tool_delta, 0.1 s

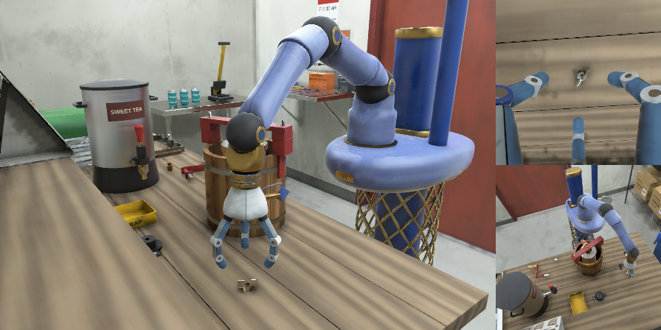R -13 409 671, -2 100 -4, 2 -4 -100, 85, tips 0 -51 146, 44 25 146, -44 25 147. Base. Camera 1266, -1 31 95, 100 2 0

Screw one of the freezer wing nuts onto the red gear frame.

R501501517504503501501t500499500i501500500m500500500 B500500500
